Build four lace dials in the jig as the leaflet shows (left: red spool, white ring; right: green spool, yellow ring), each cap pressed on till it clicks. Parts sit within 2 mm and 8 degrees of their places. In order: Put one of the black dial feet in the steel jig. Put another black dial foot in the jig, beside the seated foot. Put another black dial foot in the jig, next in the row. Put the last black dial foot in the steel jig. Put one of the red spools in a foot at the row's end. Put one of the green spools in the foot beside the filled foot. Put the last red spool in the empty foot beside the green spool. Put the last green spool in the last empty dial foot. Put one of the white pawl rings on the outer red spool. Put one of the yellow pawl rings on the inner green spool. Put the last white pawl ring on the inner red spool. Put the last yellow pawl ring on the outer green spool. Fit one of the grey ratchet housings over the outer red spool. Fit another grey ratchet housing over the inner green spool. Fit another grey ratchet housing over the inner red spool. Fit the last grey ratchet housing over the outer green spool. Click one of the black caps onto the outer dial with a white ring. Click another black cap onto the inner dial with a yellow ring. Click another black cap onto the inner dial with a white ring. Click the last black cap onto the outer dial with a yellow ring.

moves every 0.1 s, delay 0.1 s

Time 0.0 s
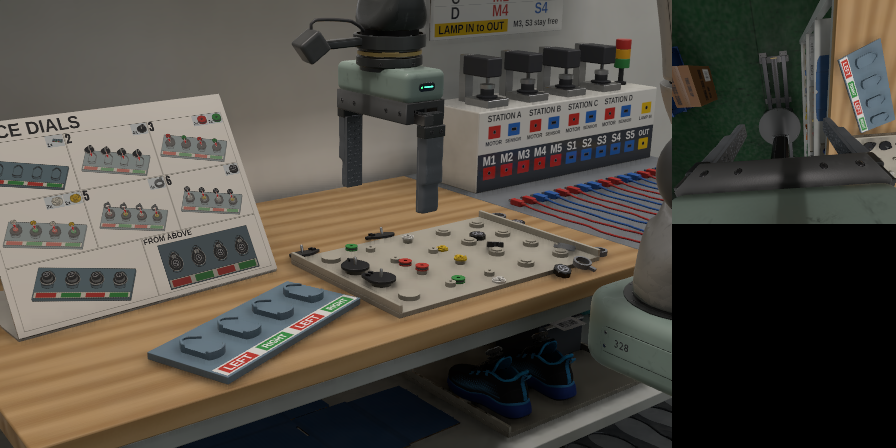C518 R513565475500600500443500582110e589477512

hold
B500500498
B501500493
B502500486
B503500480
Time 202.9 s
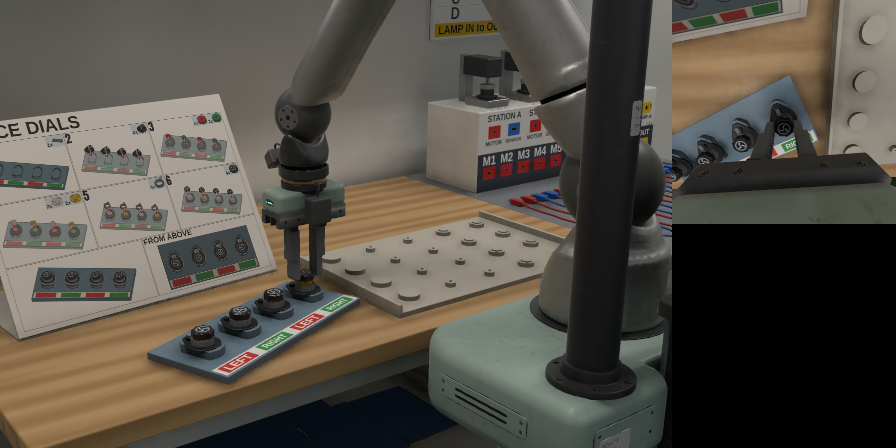C518 R489619563500600500581500558027e536488533

R500505500
R500505500
R500507500
R500509500
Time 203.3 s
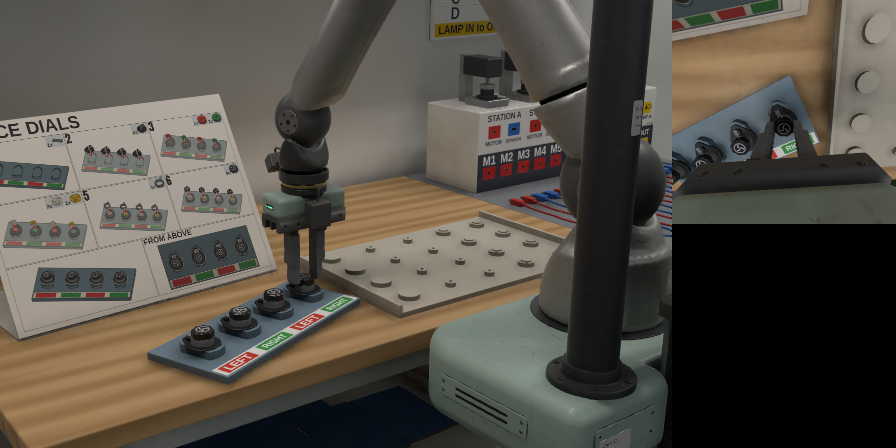C518 R489620563500600500581500558027e535489534

R500509500
hold
hold
R500503500
R500500500
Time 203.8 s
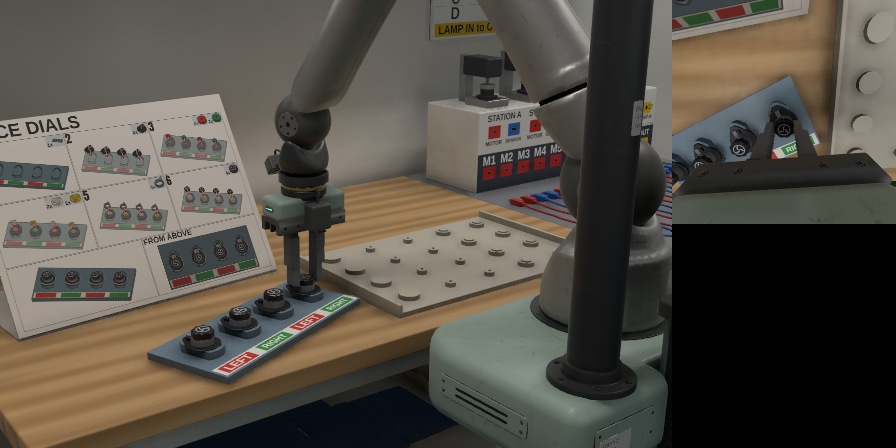C518 R489621563500600500581500558027e534490534

hold
hold
R500500500500500500510
R500500500500500500509
hold
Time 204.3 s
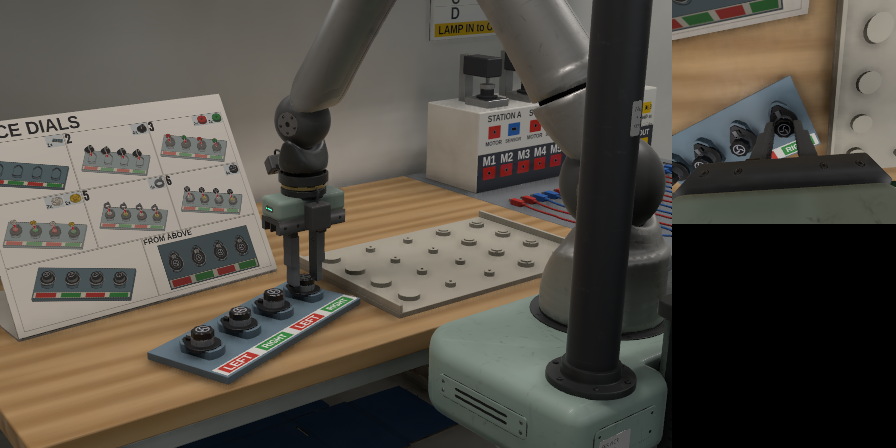C518 R489621563500600500581500558037e534490534

hold
R500493500
R500483499
R498475496500500500534
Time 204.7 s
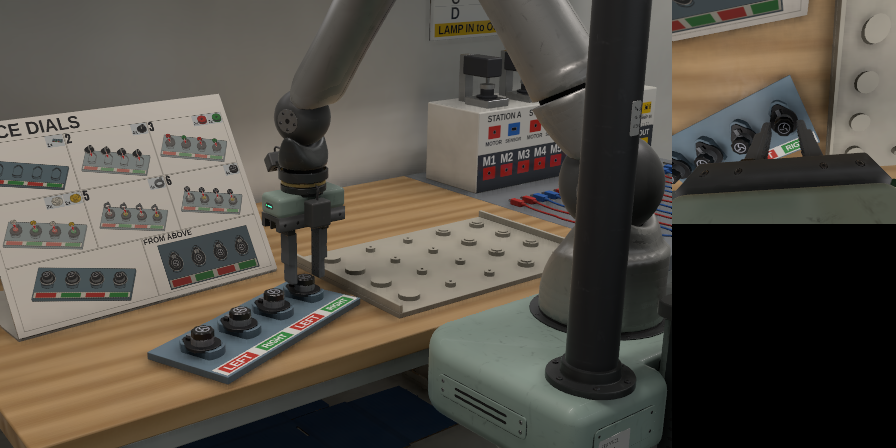C518 R489617563500600500581500558036e537488533

R495473489
R492474483
R490477479
R489480478
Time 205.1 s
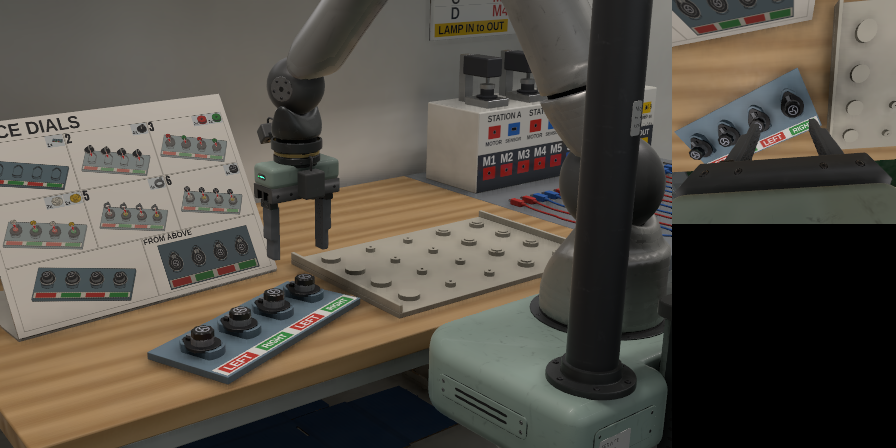C518 R486607557500600500581500558070e541484528

R490481479
R494484486
R497487494
R499490498
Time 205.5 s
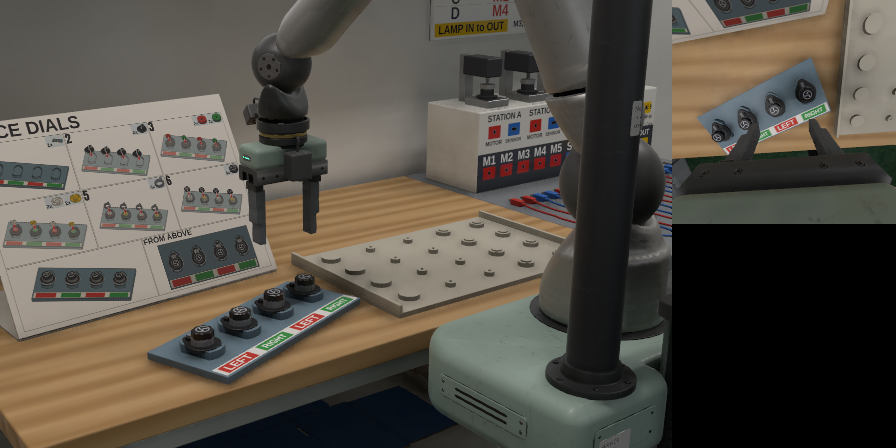C518 R483599550500600500581500558070e545482523

R499494500
R500497500
hold
hold
